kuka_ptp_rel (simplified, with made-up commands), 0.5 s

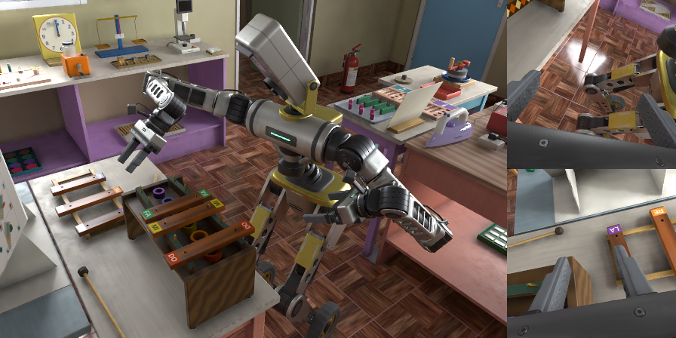R joints 113 60 -94 124 -118 86 77, 491 -256 993, 72 -18 -67, -24 -97 0, 50. L joints -9 57 41 131 -47 97 -42, 245 239 958, -1 -85 -52, -100 -1 3, 110. Torso joints 276. Base. Camera 1016 625 1599, -66 -53 -53, -64 77 4

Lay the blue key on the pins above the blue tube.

R: PTP_REL {A1 -3.97, A2 18.53, A3 -0.24, A4 -4.16, A5 -0.97, A6 -12.53, A7 -18.95}
